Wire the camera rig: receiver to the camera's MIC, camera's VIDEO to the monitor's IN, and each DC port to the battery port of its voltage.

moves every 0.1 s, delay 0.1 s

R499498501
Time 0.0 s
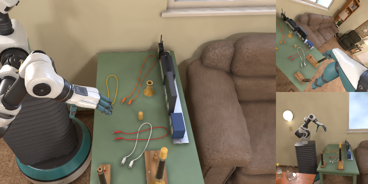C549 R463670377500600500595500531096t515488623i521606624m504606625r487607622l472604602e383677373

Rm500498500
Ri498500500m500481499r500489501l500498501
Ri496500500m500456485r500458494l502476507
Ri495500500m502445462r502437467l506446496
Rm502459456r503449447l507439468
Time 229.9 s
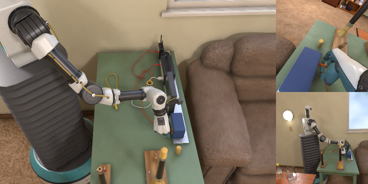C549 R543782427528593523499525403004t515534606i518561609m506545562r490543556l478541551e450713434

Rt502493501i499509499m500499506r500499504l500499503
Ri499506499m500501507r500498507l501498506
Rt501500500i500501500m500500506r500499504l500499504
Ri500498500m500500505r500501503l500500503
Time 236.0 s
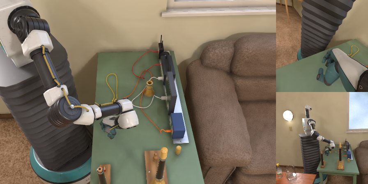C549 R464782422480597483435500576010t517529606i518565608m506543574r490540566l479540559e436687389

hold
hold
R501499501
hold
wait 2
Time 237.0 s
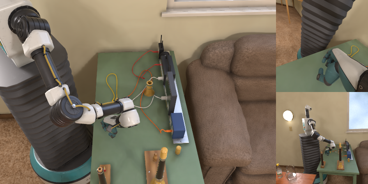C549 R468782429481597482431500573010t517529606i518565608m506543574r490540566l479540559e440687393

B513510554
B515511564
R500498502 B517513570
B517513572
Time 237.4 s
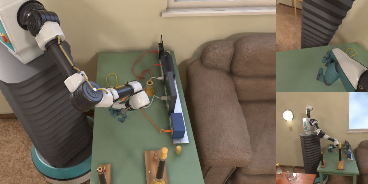C549 R480782457485597479418500558010t517529606i518565608m506543574r490540566l479540559e458687415

B517513570
B515512565
B513510556
B510508543
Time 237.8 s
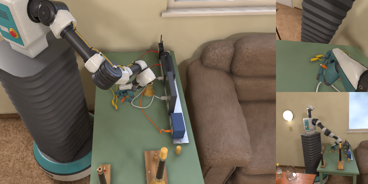C549 R485782486489596476409500542010t517529606i518565608m506543574r490540566l479540559e472687441

B507505529
B503502514
hold
hold
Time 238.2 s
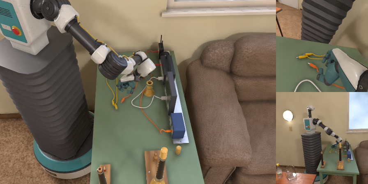C549 R486782491490596476408500538010t517529606i518565608m506543574r490540566l479540559e475687449

hold
hold
hold
R495506496498503500500
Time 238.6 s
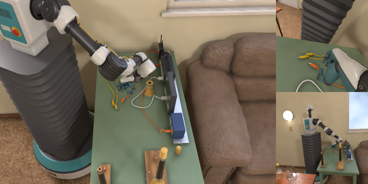C549 R486782491490597476408500538010t517529606i518565608m506543574r490540566l479540559e475687448

R492514489497505501500
R492520488497506501500
R495520492
R497518497499502500500
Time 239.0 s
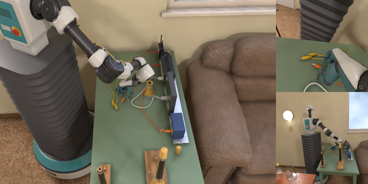C549 R483790486487596474411500545010t517529606i518565608m506543574r490540566l479540559e470693448

R498513500
R499506502
hold
hold
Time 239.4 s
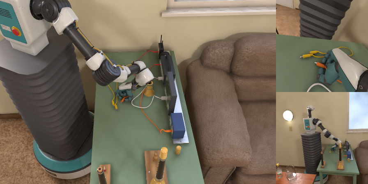C549 R483793487487595473411500545010t517529606i518565608m506543574r490540566l479540559e468698450

hold
Rt500505500i500495500
hold
Ri500495500
Rt500502500i501495500
Ri501495500
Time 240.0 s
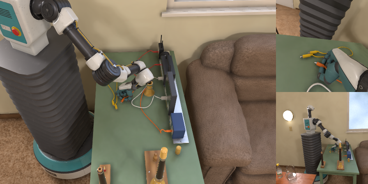C549 R483793487487595473411500545002t517534607i518559608m506543574r490540566l479540559e468698450

Rt500498500i501494500
Rt500499499i500499499r500500499
R500500500t500503497i500498497m500500497r500500497l500500498
Rt501505497i501498497
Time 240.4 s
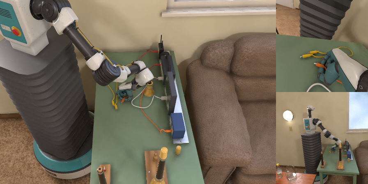C549 R483793486487595473411500545002t517533606i519556608m506543574r490540565l479540559e468698450

Rt501505498i501496498m500500497r500500497l501500497
R499499502m500500497r500500497
Rm500500497r500500497l501501498
R499500501t500504499m500500497r500500497l500500498
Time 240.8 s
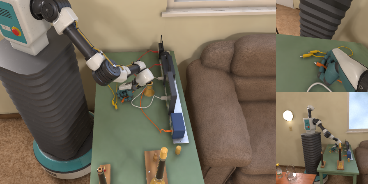C549 R483794487487595473411500545000t518535605i519556607m506544570r490540562l479540556e467698450

Ri500495498m500500497r500500497l500500498
hold
R499499501m500500497r500501497l500501498
hold
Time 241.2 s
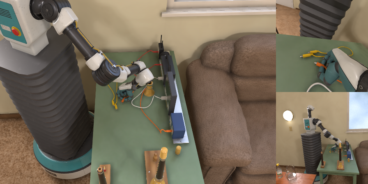C549 R483794486487595473411500545000t518535606i519556607m506544567r490540559l479540554e467698450

Rm500500497l500501498
hold
Rm500501498r499501499l500501499
hold
hold
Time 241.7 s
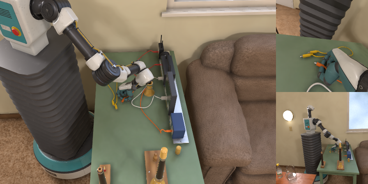C549 R483794487487595473411500545001t518535606i519556607m506544563r490542557l478542551e467698450

R499489500r500502499
R498479497498500500500
R491477484489503498500
R482481471480507497500
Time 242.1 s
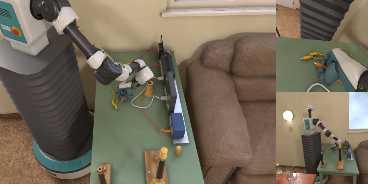C549 R482788484487594468411504546001t518535606i519556608m506545563r490543556l478542551e471690446

R478484466474509495500
R479484470472510492500
R483484478473511489500
R486483487475513486500
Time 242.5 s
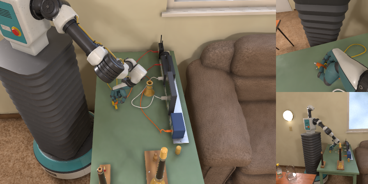C549 R473781469490575435422535552001t518535606i519556608m506545563r490543556l478542551e472682441

R488483500478514483500
R489484511482516480500
R489485521486518478500
R490486527490520478500
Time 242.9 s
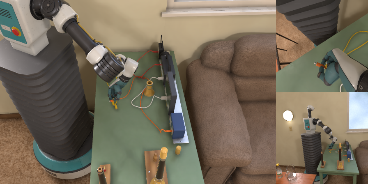C549 R469775472492561421444563554001t518535606i519556608m506545563r490543556l478542551e472680439

R491487532493521478500
R493488532496522479500
R494489532498524479500
R497490531500525481500
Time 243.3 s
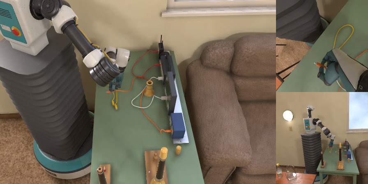C549 R466770486484560422489578562001t518535606i519556608m506545563r490543556l478542551e466687438

R499491529501526482500
R501492527502526483500
R503494526502526484500
R505495523503525486500
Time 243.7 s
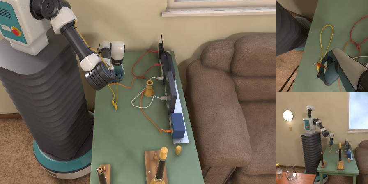C549 R467767497472567432530574560001t518535606i519556608m506545563r490543556l478542551e461693439

R505496518502521489500
R504497512502515492500
R502499507501508496500
hold
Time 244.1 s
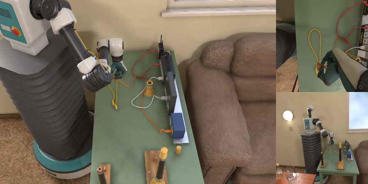C549 R468767501466572439547569555001t518535606i519556608m506545563r490543556l478542551e459697439

hold
hold
R501498505500505497500
R504498510500512494500
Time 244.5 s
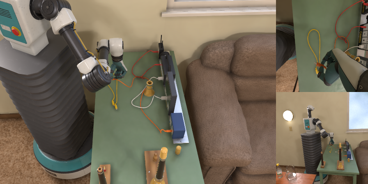C549 R468767501466572440549568554001t518535606i519556608m506545563r490543556l478542551e458698440

R508498515502520491500
R511499518503525489500
R514500518504529487500
R516501518504530487500
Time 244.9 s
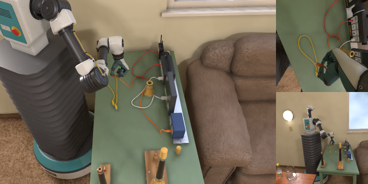C549 R473767508459580456574557535001t518535606i519556608m506545563r490543556l478542551e453704443

R518502516503531488500
R520502515503531488500
R521503513503531488500
R521504512503531487500
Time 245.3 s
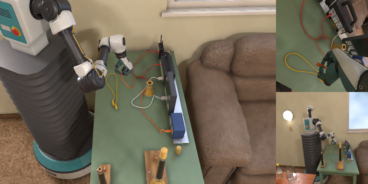C549 R481769515459588478591542501001t518535606i519556608m506545563r490543556l478542551e450710449

R522506511503531488500
R522507510503531488500
R523507509502531488500
R523508508502531487500
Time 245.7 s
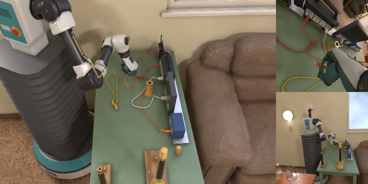C549 R491772519469595498588528462001t518535606i519556608m506545563r490543556l478542551e446717457

R524509508501531487500
R523509507501531487500
R523509507500531487500
R522509507499531486500
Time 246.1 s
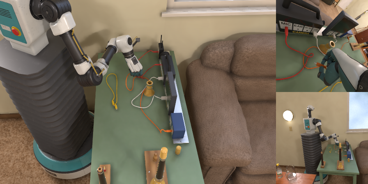C549 R501776522488599509567515427001t518535606i519556608m506545563r490543556l478542551e445722469

R521509507498530485500
R520508507497530485500
R518506508497528486500
R516504509497525486500
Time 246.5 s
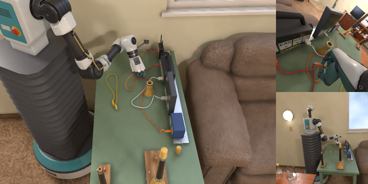C549 R512780525514599505529501404001t518535606i519556608m506545563r490543556l478542551e445725485

R513502508496521487500
R509501507496517489500
R506499505497512492500
R504498503498508495500
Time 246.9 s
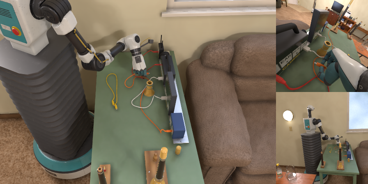C549 R516781527528596495507493400001t518535606i519556608m506545563r490543556l478542551e446725498

R502498501499505497500
R500498501
hold
hold
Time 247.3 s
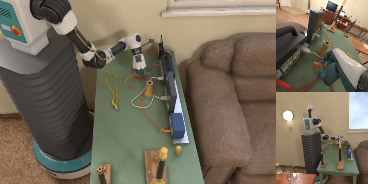C549 R517781528529596494504493400001t518535606i519556608m506545563r490543556l478542551e446724500

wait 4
R499499499
hold
hold
hold
R507500500
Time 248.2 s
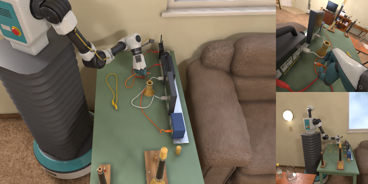C549 R517781527529596494504493400001t518535606i519556608m506545563r490543556l478542551e446724500

R516502501499501500500
R523503501499502499500
R524502502
R523501501
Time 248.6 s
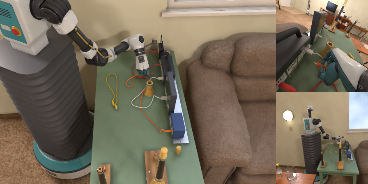C549 R524783528529595493502492400001t518535606i519556608m506545563r490543556l478542551e451721505

R520499501
R517498501
R514498501
R511498501
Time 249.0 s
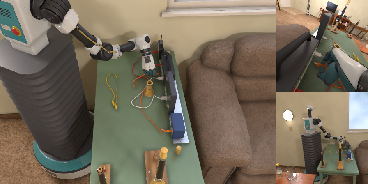C549 R533783528530595493502492400001t518535606i519556608m506545563r490543556l478542551e456717510

R507498500
R504497500
hold
hold
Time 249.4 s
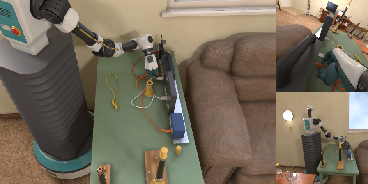C549 R534783529530595493502492400001t517534606i519556608m506545563r490543556l478542551e458716512

hold
R500498499
R500498498
hold
hold
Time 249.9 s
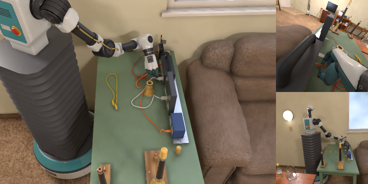C549 R534783529530595493502492400001t517534606i519556608m506545563r490543556l478542551e458716512

R501498498
hold
R502498498
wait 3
R498498498
R494498497499500500500
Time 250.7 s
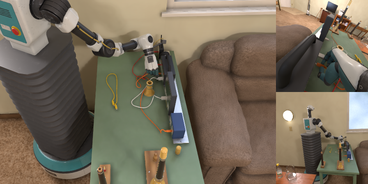C549 R534783528530595493502492400001t517534606i519556608m506545563r490543556l478542551e458716512

R491498497495501500500
R489498498490501499500
R490497500488500499500
R491498501490500499500
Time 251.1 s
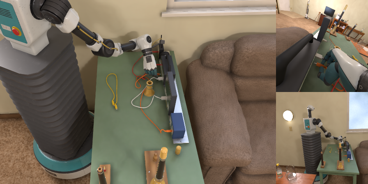C549 R531783527530593480501479402001t518534606i519556608m506545563r490543556l478542551e456716516

R495498500494500499500
R497498500
hold
hold
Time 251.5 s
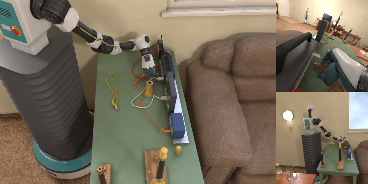C549 R530783527531592477501475403001t518534606i519556608m506545563r490543556l478542551e456715518

hold
hold
R498497500
hold
hold
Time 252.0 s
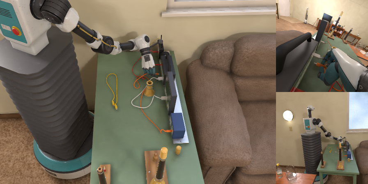C549 R530782527531592477501475403001t518534606i519556608m506545563r490543556l478542551e455715518

hold
R499498499
Re501505497
R499497499e501512493
Re500519490
Re501522489
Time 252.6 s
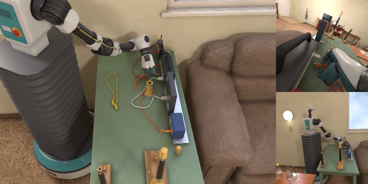C549 R530782527531592477501475403001t518534606i519556608m506545563r490543556l478542551e455719516

Re502524489
Re502523490
R499497500e502520492
R499498500e502514495
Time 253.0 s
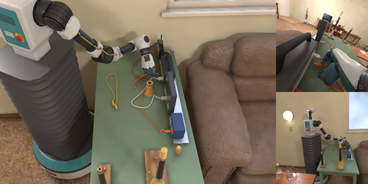C549 R530782527531592477501475403001t518534606i519556608m506545563r490543556l478542551e455729511

Re502508498
hold
hold
hold
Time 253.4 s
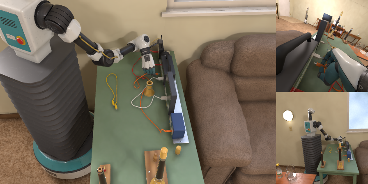C549 R530782527531592477501475403001t518534606i519556608m506545563r490543556l478542551e456731511

Rt501505498i501494498
hold
hold
R502499501499500500500
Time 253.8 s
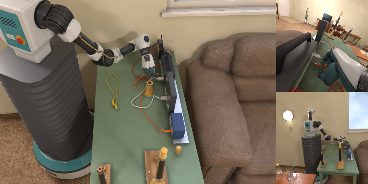C549 R530782527531592477501475403001t518534606i519555609m506545563r490543556l478542551e456731511

R507500502497501500500
R510500503497501500500
R510500502
R506499500
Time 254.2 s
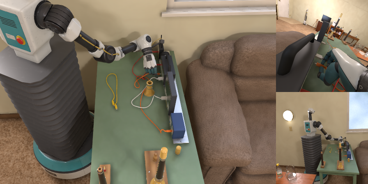C549 R534783528530592474500472404001t518534606i519555609m506545563r490543556l478542551e458728516

R502498499
hold
hold
hold
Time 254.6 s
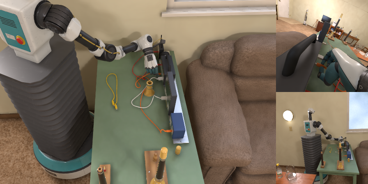C549 R534783528530592474500472404001t517534606i519555609m506545563r490543556l478542551e459727517

Rt501508496i501493495m500500501r500500501
R502498500t502513494i503488492l500499501
R503498500t502516492i503486490
R504498500
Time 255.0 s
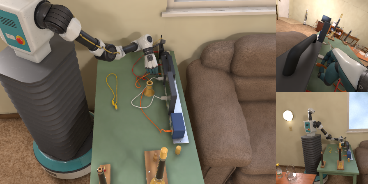C549 R535783528530592474500472404000t517535606i519555608m506545563r490543557l478541552e459727517

R504498500500501499500t503516491i504484489r500500499l501501499
Rm500500499
hold
hold
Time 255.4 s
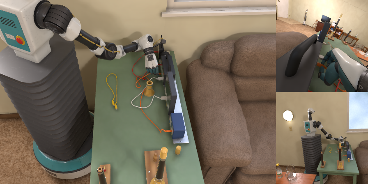C549 R535783528531591473499472404000t517535606i519555608m506545563r490543556l478542551e459726518

hold
hold
hold
hold
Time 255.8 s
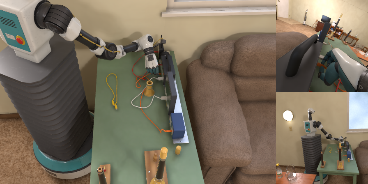C549 R535783528531591473499472404000t517535606i519555608m506545563r490543556l478542551e459726518

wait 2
R502497499t504519489i504482487
R504497500t505527481i506475478m500500501
R505497500t506529479i507473476
R507497501t506529478i507473475
R508497500m500501500
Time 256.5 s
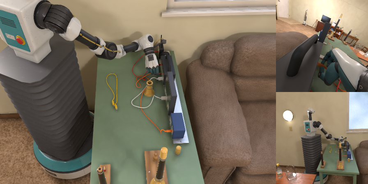C549 R536783528530591473500472404000t517536606i519556609m506545563r490543556l478542551e460725519

R509497500
R510496500
R509496501
R507497500
